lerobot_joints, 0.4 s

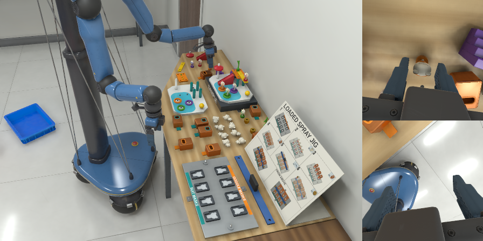R joints 31 2 110 0 -112 -28, 388 -402 903, 0 0 -100, -5 -100 0, 94. L joints 19 19 77 1 -88 -3, 555 379 842, 13 3 -99, 27 -96 0, 44. Torso joints 736. Base. Camera 680 -1437 1894, -13 75 -64, 98 18 1
{"right_j1.pos": 31.3, "right_j2.pos": 2.3, "right_j3.pos": 110.3, "right_j4.pos": 0.0, "right_j5.pos": -112.4, "right_j6.pos": -28.2, "right_grip.pos": 100, "left_j1.pos": 19.2, "left_j2.pos": 18.9, "left_j3.pos": 76.9, "left_j4.pos": 0.7, "left_j5.pos": -88.0, "left_j6.pos": -3.3, "left_grip.pos": 47, "t1.pos": 735.6, "forward.pos": 0.0, "left.pos": 0.0, "turn_left.pos": 0.0}

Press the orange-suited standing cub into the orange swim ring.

{"right_j1.pos": 31.3, "right_j2.pos": 2.3, "right_j3.pos": 110.2, "right_j4.pos": 0.0, "right_j5.pos": -112.4, "right_j6.pos": -28.1, "right_grip.pos": 100, "left_j1.pos": 19.2, "left_j2.pos": 19.0, "left_j3.pos": 75.7, "left_j4.pos": 0.7, "left_j5.pos": -86.9, "left_j6.pos": -3.4, "left_grip.pos": 47, "t1.pos": 735.6, "forward.pos": 0.0, "left.pos": 0.0, "turn_left.pos": 0.0}
